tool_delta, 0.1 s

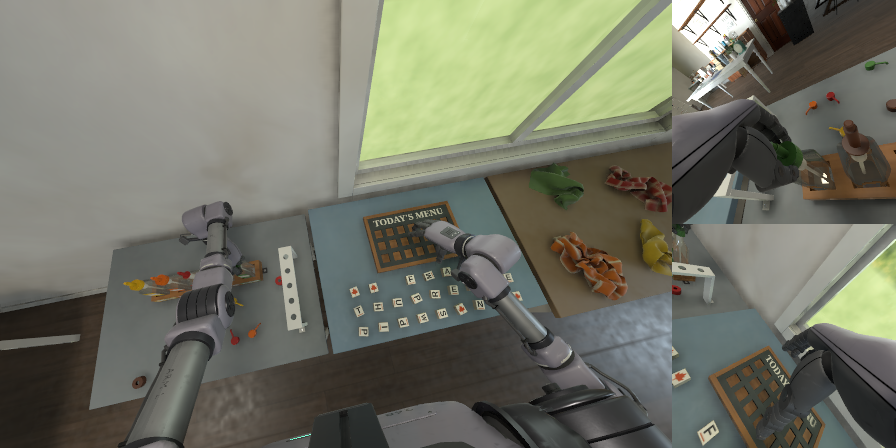R 285 698 197, 0 100 0, -60 0 80, 96, tips 15 -12 123, 26 105 124, 5 106 125, -16 106 122, -40 102 103. L -374 832 163, -1 100 -2, -53 1 85, 30, tips 15 -23 124, 22 -68 125, 5 -67 125, -12 -43 55, -28 -40 51. Base. Camera 1789, 0 93 36, 100 0 0

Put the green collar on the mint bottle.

R500500500t500500500i500500500r500500500 L499499501500500493487t500501500i500499500m500499500r500500500l500500500
